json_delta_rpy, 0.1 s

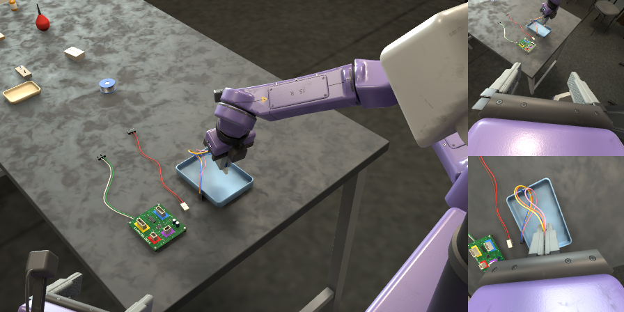R 647 -318 67, 34 -11 -93, -31 -95 0, 5. L 419 132 284, 33 -77 -56, -92 -39 -1, 94. Camera 26 303 888, 51 -53 -68, -74 -67 -2

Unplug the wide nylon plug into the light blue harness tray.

{"right": {"position": {"x": 0.4, "y": 0.1, "z": -5.6}, "grip": 0.00}}
